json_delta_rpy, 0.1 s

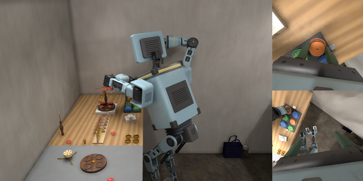R 341 -265 1187, 0 0 -100, 0 -100 0, 110. L 504 -11 850, 19 1 -98, 1 -100 0, 52. Base. Camera -1080 1307 1779, 69 -62 -38, -68 -74 -3

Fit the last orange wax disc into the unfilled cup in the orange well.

{"left": {"position": {"x": 0.3, "y": -0.2, "z": -0.9}, "grip": 0.56}}
